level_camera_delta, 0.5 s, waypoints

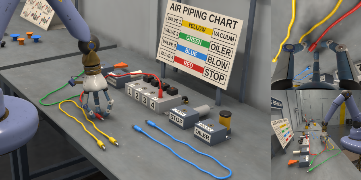R -122 697 1399, 12 99 -10, 76 -3 65, 33, tips 0 -26 147, 21 12 146, -20 14 146. Base. Camera 714, 1 40 92, 100 -1 0

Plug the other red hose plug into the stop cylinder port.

R501502499500500500497t500505500i499499501m502497500 B500500500
